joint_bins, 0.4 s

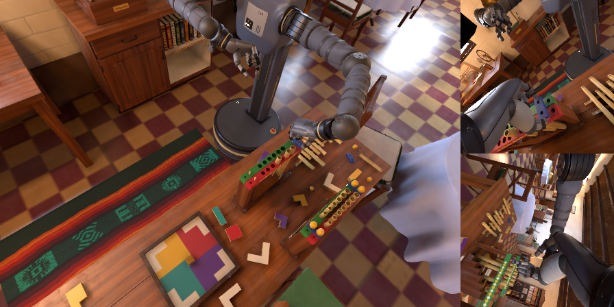R joints 99 5 -88 85 -31 37 53, 427 262 1123, 31 84 -44, -93 35 2, 14, tips 15 27 124, 15 67 125, 6 43 74, -10 40 66, -21 39 60. L joints 118 70 -121 53 137 -104 -109, 457 546 1018, 3 -3 -100, 6 100 -2, 30, tips 14 -17 124, 15 -78 125, 7 -45 63, -10 -43 56, -22 -42 51. Torso joints 650. Base. Camera 1035 707 1730, -42 -34 -84, -72 69 8

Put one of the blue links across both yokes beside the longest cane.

128 128 128 128 128 128 128 37 128 128 128 128 128 128 128 128 128 128 128 128 128 128 128 127 129 128 129 128 129 128 41 128 128 128 128 128 128 128 128 128 128 128 128 128 128 128 128 128 128 128
